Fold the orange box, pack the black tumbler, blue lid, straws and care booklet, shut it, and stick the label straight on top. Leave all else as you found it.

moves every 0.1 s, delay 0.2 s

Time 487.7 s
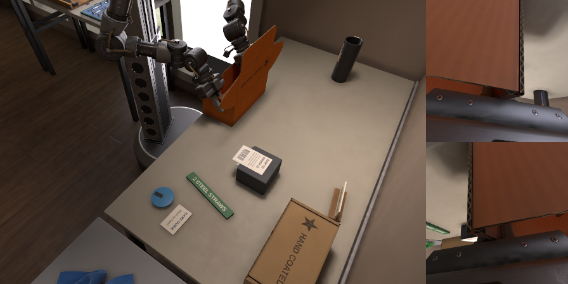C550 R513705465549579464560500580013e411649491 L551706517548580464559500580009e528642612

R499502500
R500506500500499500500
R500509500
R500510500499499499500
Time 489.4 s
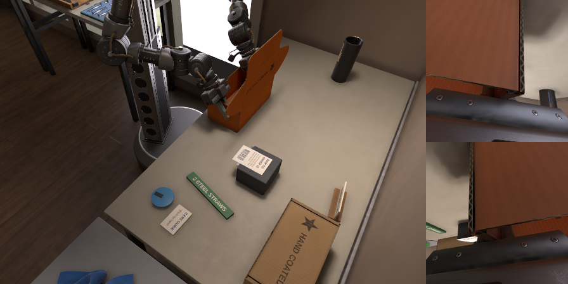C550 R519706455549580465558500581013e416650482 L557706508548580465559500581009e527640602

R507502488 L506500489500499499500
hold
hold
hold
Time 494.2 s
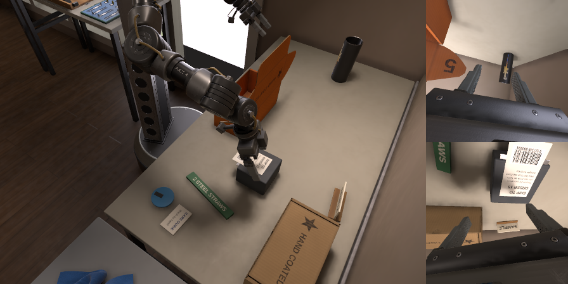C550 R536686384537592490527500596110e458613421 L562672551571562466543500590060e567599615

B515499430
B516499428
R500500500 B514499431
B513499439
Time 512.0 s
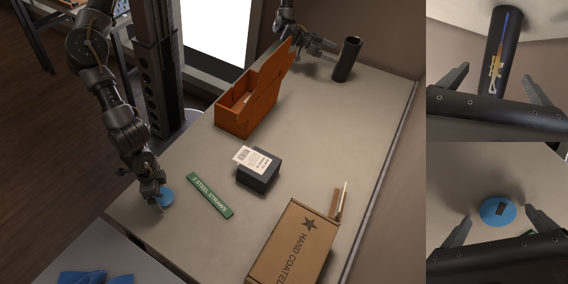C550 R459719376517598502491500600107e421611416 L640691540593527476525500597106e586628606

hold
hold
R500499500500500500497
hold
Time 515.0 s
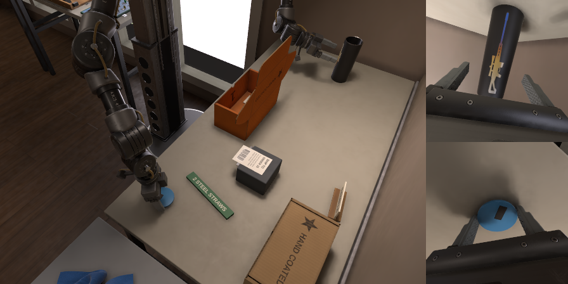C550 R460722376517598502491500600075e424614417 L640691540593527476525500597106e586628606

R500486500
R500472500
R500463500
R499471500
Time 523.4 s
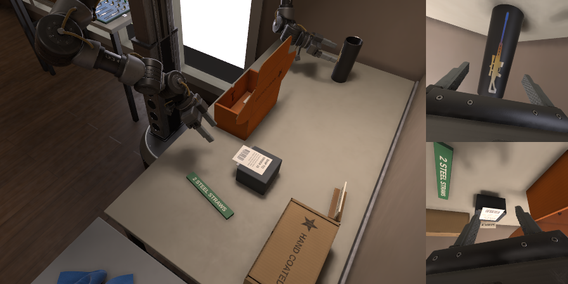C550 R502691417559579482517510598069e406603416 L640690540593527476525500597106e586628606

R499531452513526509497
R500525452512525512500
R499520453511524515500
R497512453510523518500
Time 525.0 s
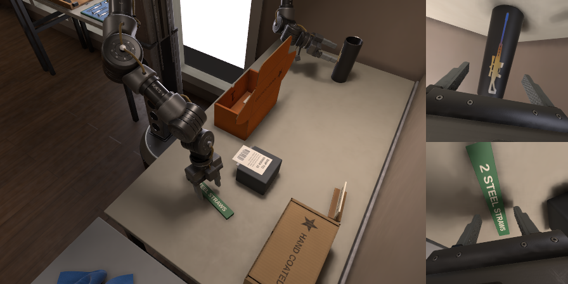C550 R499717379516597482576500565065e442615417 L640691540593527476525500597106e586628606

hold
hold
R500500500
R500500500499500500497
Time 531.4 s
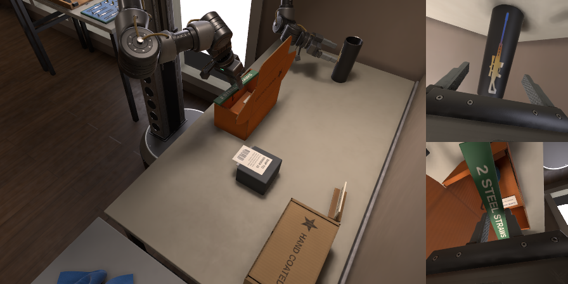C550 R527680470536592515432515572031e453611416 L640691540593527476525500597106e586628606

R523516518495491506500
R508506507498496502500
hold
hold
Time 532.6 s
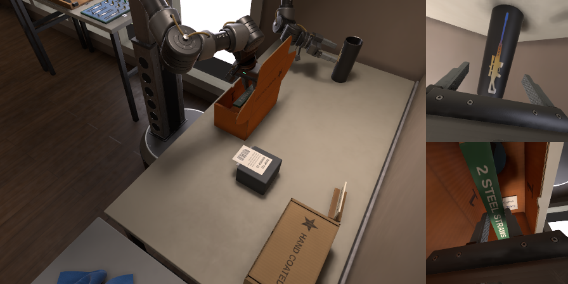C550 R540693478524596513420512558031e479616429 L640691540593527476525500597106e586628606

R500546500
R499536500
R499522500500500500516
R500510500
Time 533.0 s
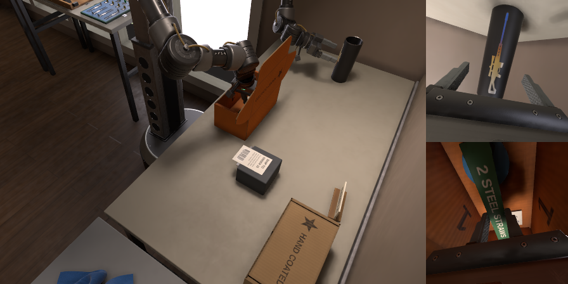C550 R541710478523596513420512558031e477625433 L640691540593527476525500597106e586628606

hold
hold
hold
hold
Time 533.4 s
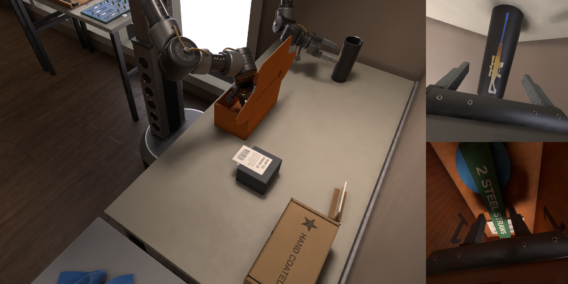C550 R541716478523596513420512558047e476628435 L640691540593527476525500597106e586628606

R499477500
R500454500
R501441500
R499446501e509471486
R496455501e508474488
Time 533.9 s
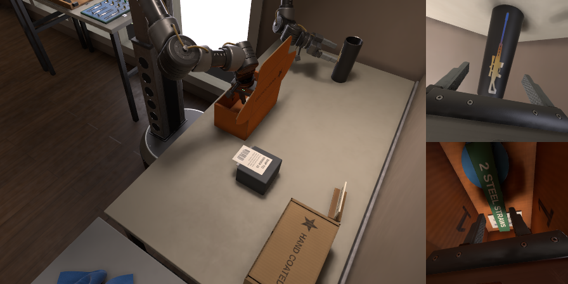C550 R541708478524596513420512558047e477624432 L640691540593527476525500597106e586628606

R493468501500501499493
R491481496502503495500
R490487488504506489500
R486491477507510483500
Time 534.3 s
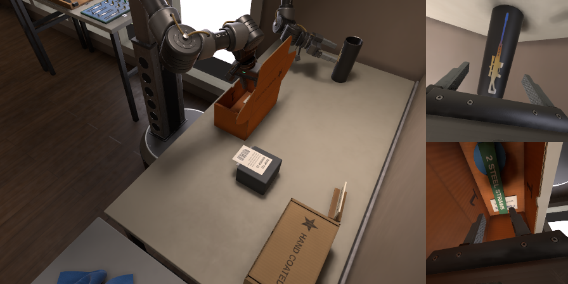C550 R539690478524596513420513559047e479615428 L640691540593527476525500597106e586628606

R482489469509512477494
R477483462510511474500
R475475459510508473500 L500500500500500499500
R474467458511505474500 L504503501498503494500
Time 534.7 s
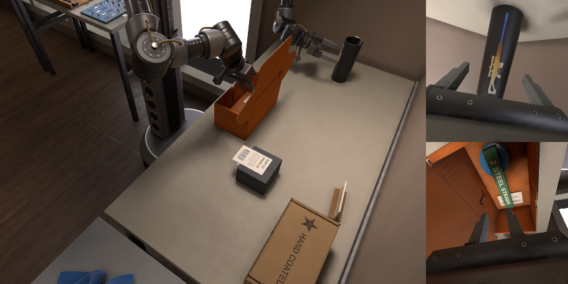C550 R534685471546588516432523569034e455617419 L640691540593527476525500597106e586628606

R476461461511501477500 L509505501496506489500e485519494
R479459463511497482500 L512506500495508485500e478526494
R483460463511494486500 L513506499495509485500
R488470459513491491500 L515506497496508487500
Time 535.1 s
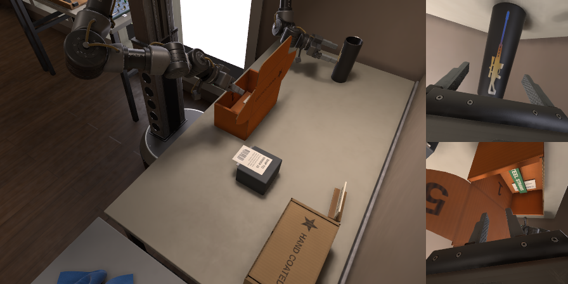C550 R525675457571568521446532578034e417611416 L641691540594522473528500596106e584632605

R492480455514488495500 L519505494497505491500
R496493452515485501500 L524504491499502496500
R497502451515483505500 L526503490
R499507457515483507500e554501488 L522502492500500500500
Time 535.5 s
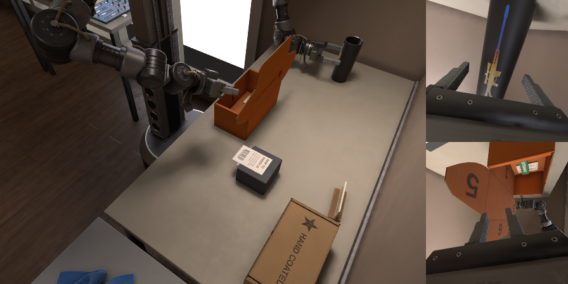C550 R518662441578551538444529578034e407599415 L647693540592502462538500592106e575641600

R500509466514484508500e567495488 L514502494
R500508472511485508500e577489491 L508502497500500500493
R501504481507490506500 L505501499
hold
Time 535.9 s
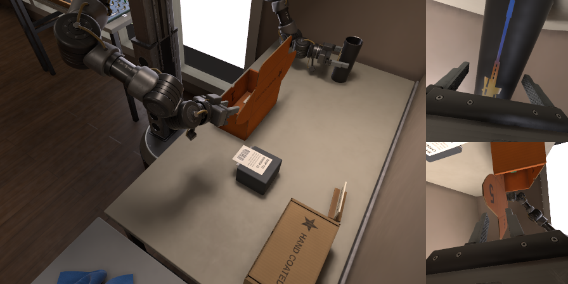C550 R517662423564544563427510567034e425599411 L656694536592500461539500592106e571644593

R500501499 L500499501500500500493
hold
L499499501500500500493
hold
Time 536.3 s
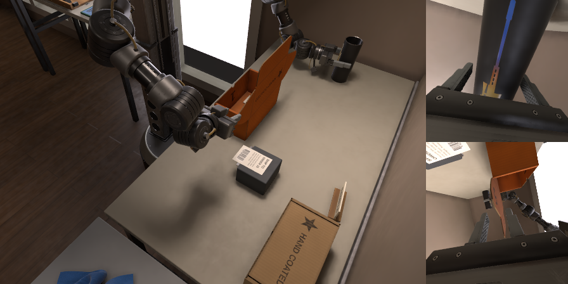C550 R517664416553542573419499559034e440597410 L658695535592500461539500592092e569644591

L501501500500500500493
hold
L500499500500500500493
hold
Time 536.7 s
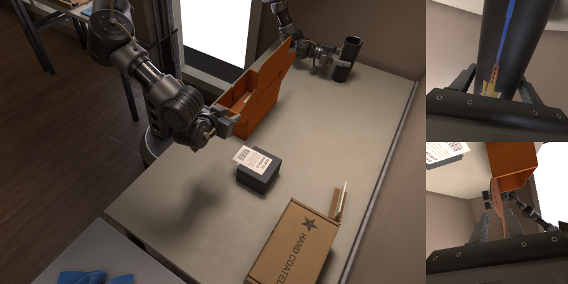C550 R517664416553542573419499559034e440597410 L658695535592500461539500592078e569644591

L500499500500500500493
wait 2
L500499500500500500504
L500495500
L500488500
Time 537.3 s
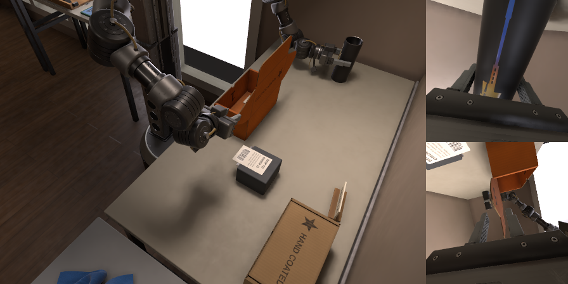C550 R517664416553542573419499559034e441597410 L658695535592500461539500592074e569644591

L500474501
L500462501e537468526
L500467501
L500484500
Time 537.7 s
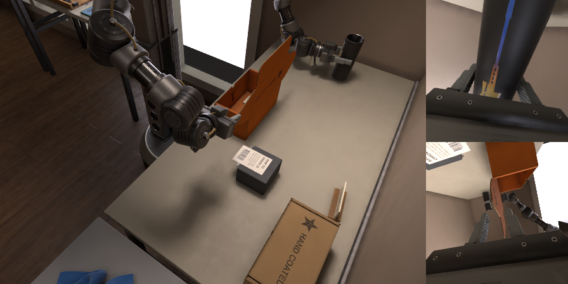C550 R517664416553542573419499559034e440597410 L658692535592500461539500592074e575640596

R499500500
L500498499
hold
L500499501
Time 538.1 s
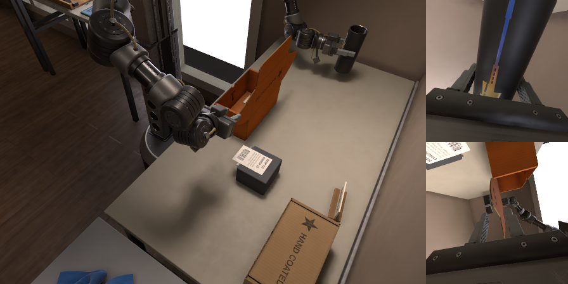C550 R517664416553542573419499559034e440597410 L658682535592500461539500592074e582633601

hold
L500499499
L499488484501504500500
L498475465503509501500
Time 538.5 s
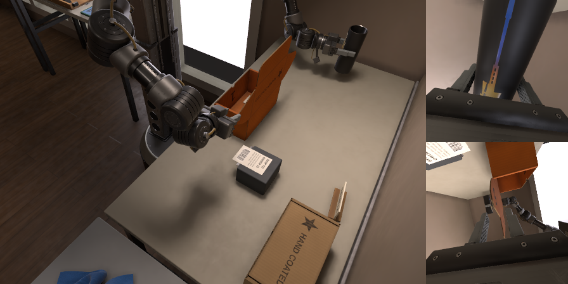C550 R517664416553542573419499559034e440597410 L658682535592500461539500592074e582633601

L498465453505512501500
L497464450505513501500e522465493
L495463451505513501500e521464492
L492463452505513502500e519464492
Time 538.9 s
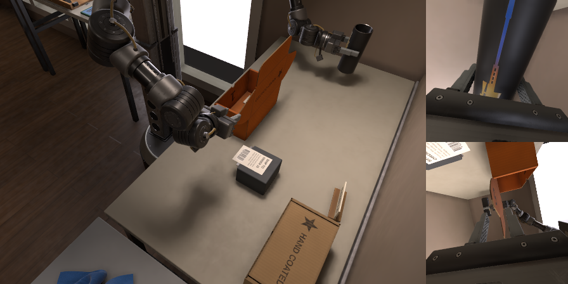C550 R517664416553542573419499559034e440597410 L657675524588503452548497588074e587626600

L487463454505513501500e516465493
L483461455504514500500e514466492
L478462458503515500500e512469494
L475461459503515500500e510469496
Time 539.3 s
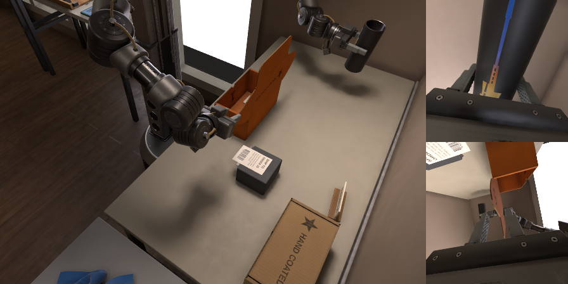C550 R517664416553542573419499559034e440597410 L654660505578508438563492577074e595612596

L471462462503515500500e509469495
L468461463503515500500e508469494
L465463466503515500500e507469493
L462463468503515499500e506468492
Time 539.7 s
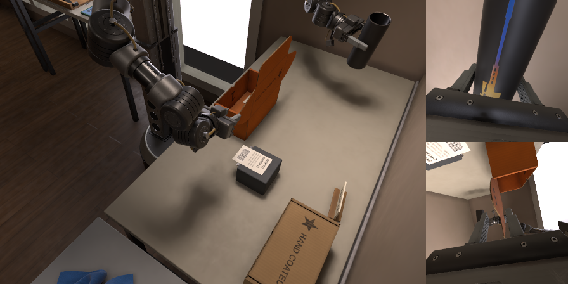C550 R517664416553542573419499559034e440597410 L644645488563511423577489562074e599600594

L459464471503515498500e504469494
L456465473504515498500e503469494
L454466476504516499500e503470492
L451468478503516499500e501469491
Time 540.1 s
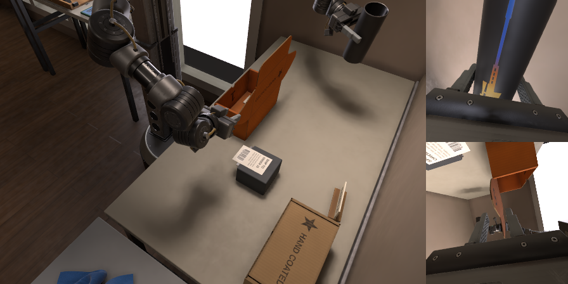C550 R517664416553542573419499559034e440597410 L629631475547514413588485545074e601588591

L449469482504516498500
L447471484505515497500
L446474488505515497500
L444475490505516498500e496471490
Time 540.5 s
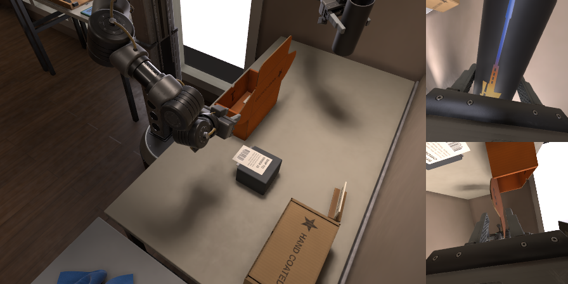C550 R517664416553542573419499559034e440597410 L610618466527518406595482524074e602575588

L443478494506516497500e495466491
L442480497507516496500e493467489
L440485500507515496500e492469489
L440487503508515496500e490469487
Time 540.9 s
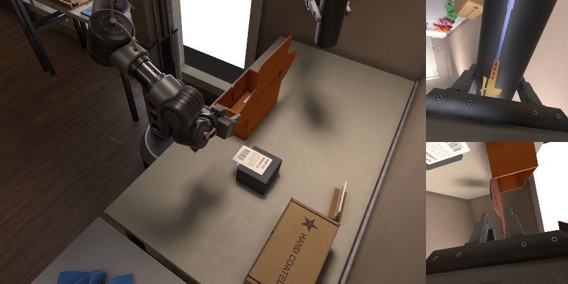C550 R517664416553542573419499559034e440597410 L587608462508525403597477502074e600563584

L439492506509515495500e488468485
L439495510510515494500e485466483
L440502513512515494500e482467480
L441508514514514493500e479467477
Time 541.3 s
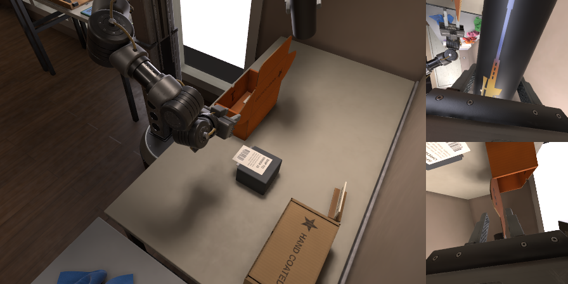C550 R517664416553542573419499559034e440597410 L563603463490535407594472479074e596551579

L445518514517512493500e474470470
L449528514519510492500e468472463
L459540511521507493500e465481457
L469550507522504493500e463492451
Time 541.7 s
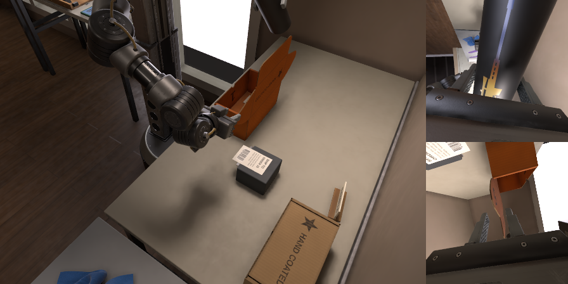C550 R517664416553542573419499559034e440597410 L540607469477554419585470456074e588538570

L481556502523500494500e465504451
L490560500522498494500e468516453
L498560499520498494500e479532461
L502560501518498495500e489546468
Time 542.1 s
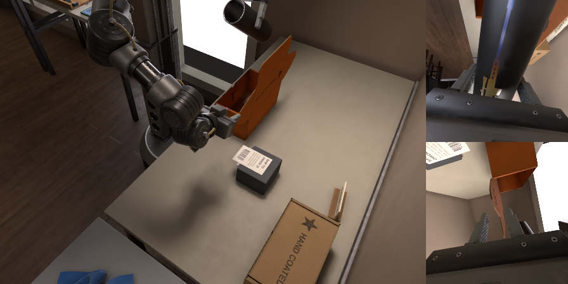C550 R517664416553542573419499559034e440597410 L526626472479577440579478443074e574534552

L507559503517497495500e496556475
L511557505516497495500e493554478
L515557507516497494500e492555482
L518556509515498494500e491556486
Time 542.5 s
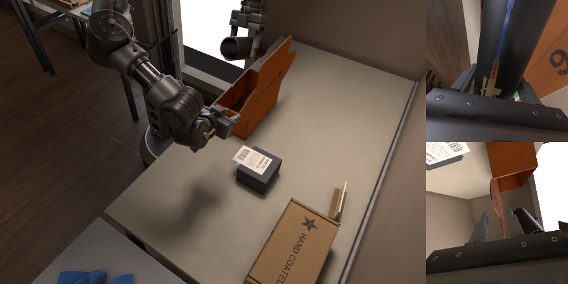C550 R517664416553542573419499559034e440597410 L526647471485590459579486441074e568551538

L520554511514498493500e490555489
L521552512513499493500e486549490
L516536509509499495500e488533493
L508516505e494516496
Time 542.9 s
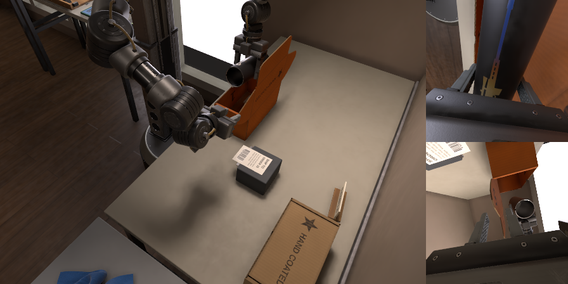C550 R517664416553542573419499559034e440597410 L533673475495598482581494441074e565574532

L502501501e498501498
L500498500
hold
L500505498
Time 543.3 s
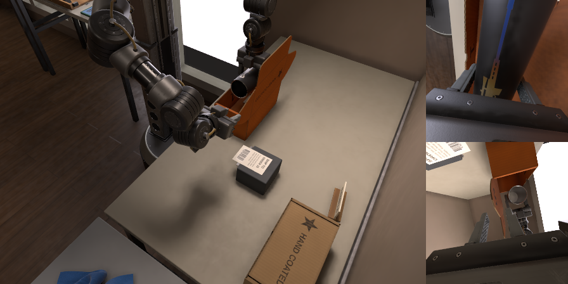C550 R517664416553542573419499559034e440597410 L538683477499599490581495441074e562582531

L501520493e492525498
L500533490e487541499
L500539493e485546500
L500540497e485544503
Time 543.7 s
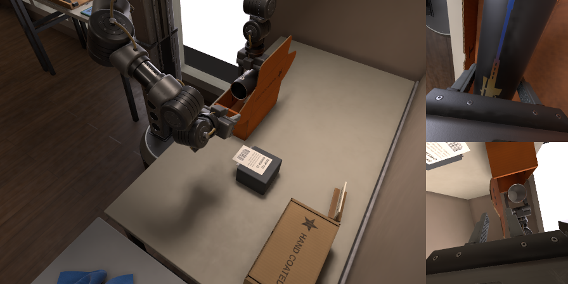C550 R517664416553542573419499559034e440597410 L537684476499599490581495441074e561585530

L500540500e484541504
L500537501e483534503
L500526501
L500516500500500499515
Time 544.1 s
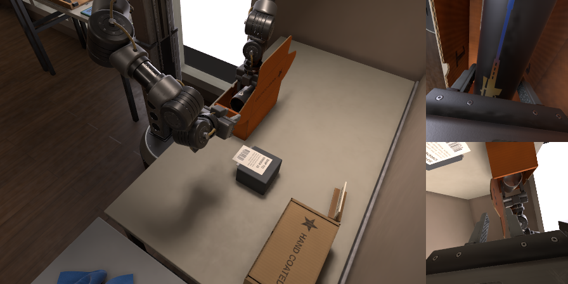C550 R517664416553542573419499559034e440597410 L538702474499600490581495441074e555603531

hold
L500501500500500500500
hold
hold
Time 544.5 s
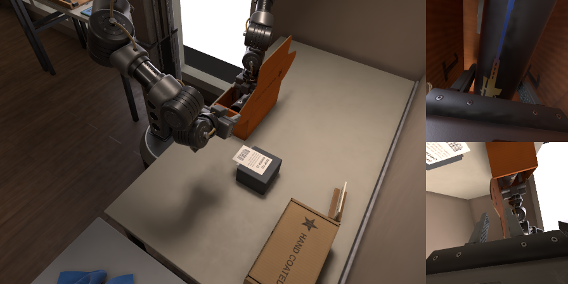C550 R517664416553542573419499559034e440597410 L538710474499599490581495441081e550610532

hold
hold
hold
hold
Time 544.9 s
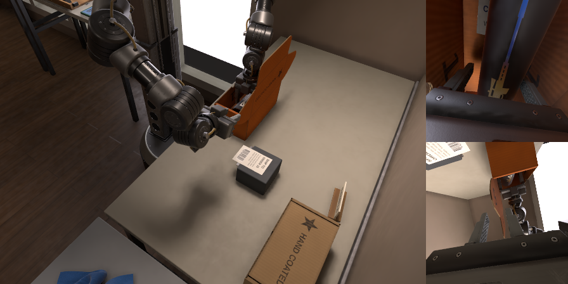C550 R517664416553542573419499559034e440597410 L538710474499599490581495441089e550609532

L499500500
hold
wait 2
L500478500
L500456500
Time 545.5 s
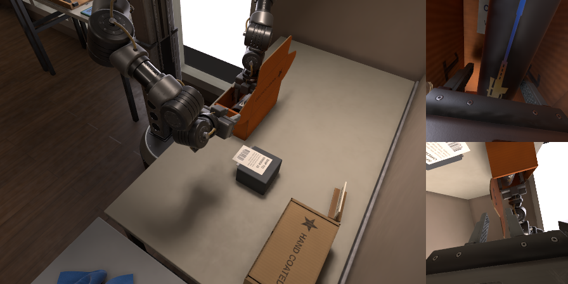C550 R517664416553542573419499559034e440597410 L538710474499599490581495441089e550609532

L501444500
L501447503499500501493
L501457508496500505500e535475517
L501467514491499509500e547486533
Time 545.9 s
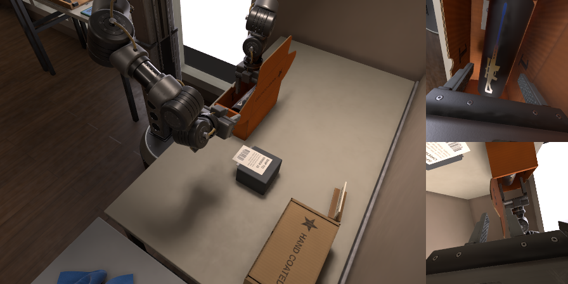C550 R517664416553542573419499559034e440597410 L537694474499599489581494441089e557601532

L503477522485498514500e558502554
L505481527481498518493e560515571
L509484531478499519500e555524585
L512486531476499519493e544529591
